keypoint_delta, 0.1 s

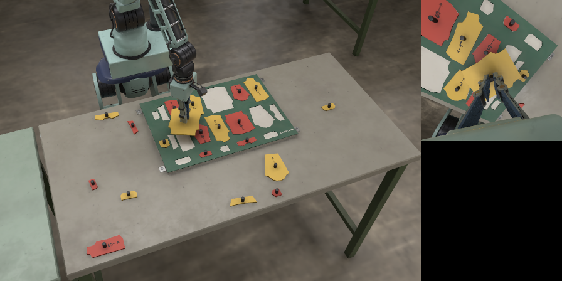R -76 1153 1117, 0 100 -1, -37 -1 -93, 11. Base. Camera 1222, 1 76 66, 100 -2 0

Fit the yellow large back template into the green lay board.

R539500552495500493508500511 B500500500
